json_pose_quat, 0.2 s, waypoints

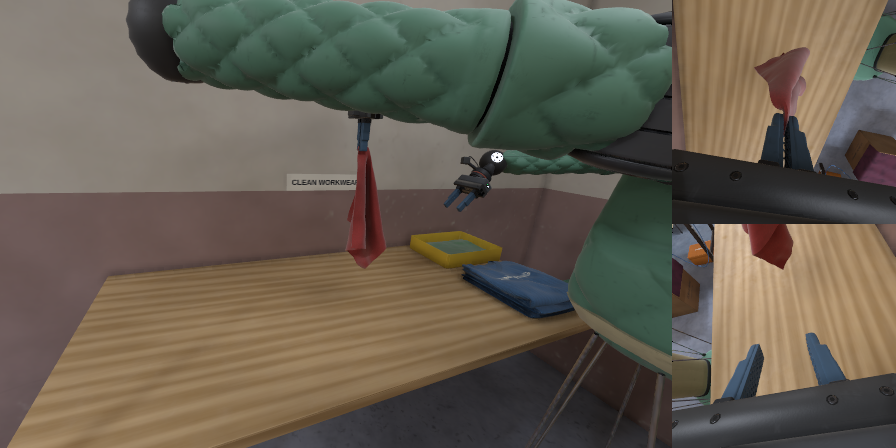R 680 -150 330, 0 70 -71, 100 0 0, 49. L 681 226 507, 0 0 -100, -100 0 0, 4. Base. Camera -72 637 531, 87 -40 -28, -40 -91 7
{"right": {"position": [0.680, -0.150, 0.330], "rotation": [0.271, -0.654, -0.654, -0.268], "gripper": 0.049}, "left": {"position": [0.681, 0.226, 0.507], "rotation": [0.001, 0.708, -0.706, -0.003], "gripper": 0.004}, "base": [0.000, 0.000, 0.000]}

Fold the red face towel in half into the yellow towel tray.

{"right": {"position": [0.680, -0.150, 0.329]}, "left": {"position": [0.682, 0.226, 0.507], "rotation": [0.001, 0.707, -0.707, -0.003], "gripper": 0.002}}
